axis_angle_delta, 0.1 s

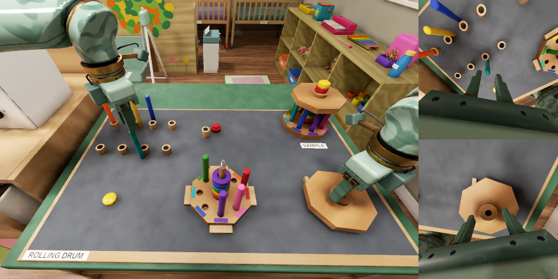R 392 -302 74, 0 1 -100, 40 -91 -1, 60. L 529 194 149, 0 0 -100, -75 -66 0, 30. Base. Head 0 46. Camera 196 1 439, 69 0 -73, 0 -100 0

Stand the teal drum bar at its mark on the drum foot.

right position: 0.0 -0.1 0.0
left position: 0.0 0.2 -0.6; rotation: 0.93 0.09 0.36 0.3
base: 0.0 0.0 0.0
